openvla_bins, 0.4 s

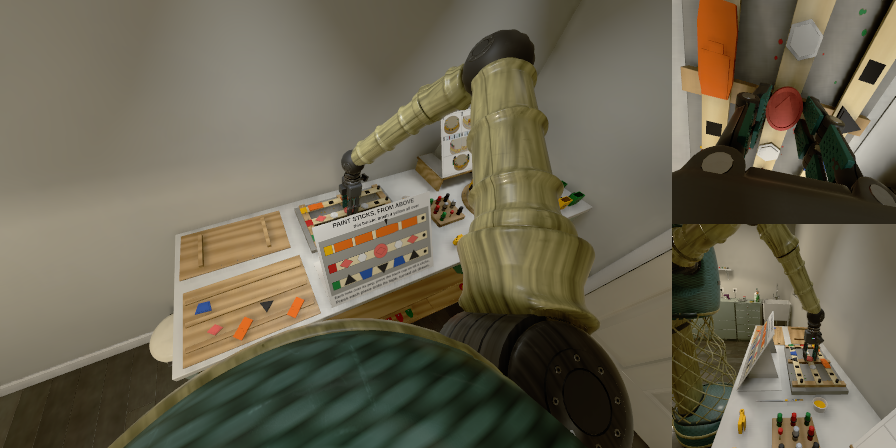R 62 -73 1047, 0 65 76, 38 70 -60, 40. Base. Head -27 50. Camera 819, 0 -65 -76

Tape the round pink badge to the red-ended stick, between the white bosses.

128 131 132 128 128 128 141 128 128 128 128 128
